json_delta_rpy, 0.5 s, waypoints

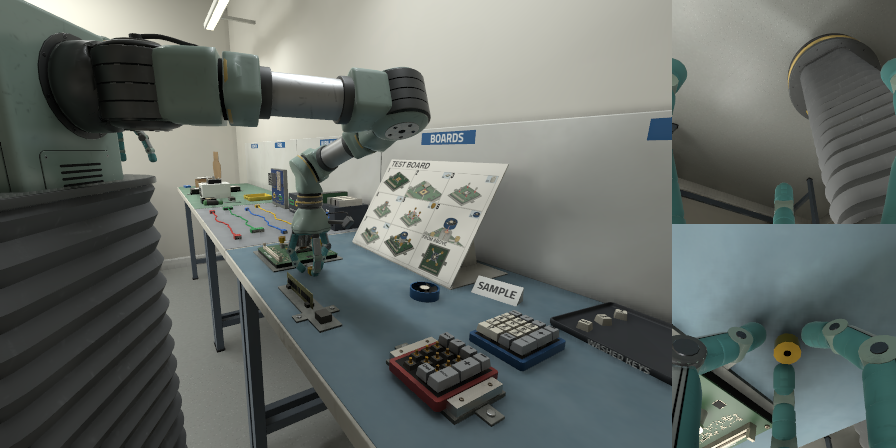R 349 -405 19, 0 -1 -100, -77 64 0, 32, tips 0 -24 147, 21 12 146, -21 12 146. L 444 90 283, 0 0 -100, 0 -100 0, 142, tips 0 82 147, 71 -41 147, -71 -41 147. Base. Camera -410 -476 300, 97 2 -22, 1 -100 -1

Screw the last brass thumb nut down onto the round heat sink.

{"right": {"position": {"x": 0.1, "y": 0.1, "z": -0.3}, "grip": 0.14, "thumb": {"thumb_x": 0.0, "thumb_y": 7.3, "thumb_z": 0.0}, "index": {"index_x": -5.2, "index_y": -2.6, "index_z": 0.0}, "middle": {"middle_x": 5.5, "middle_y": -3.3, "middle_z": 0.1}}, "left": {"position": {"x": 0.2, "y": 0.6, "z": -0.5}}, "base": {"forward": -0.3, "left": -0.3, "turn_left": 0.0}}
